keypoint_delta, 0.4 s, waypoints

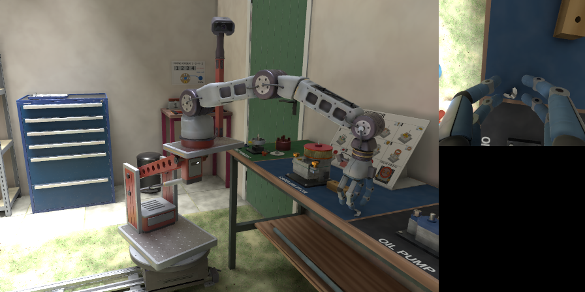R 437 432 984, -4 100 8, 86 0 51, 34, tips 19 -25 147, 18 25 147, -18 25 147, -18 -25 147. Base. Camera 473, 0 25 97, 100 -1 0

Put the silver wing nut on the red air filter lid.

R502509506505500503496500497t500504500i500496500m500497500r500504500 B500500500
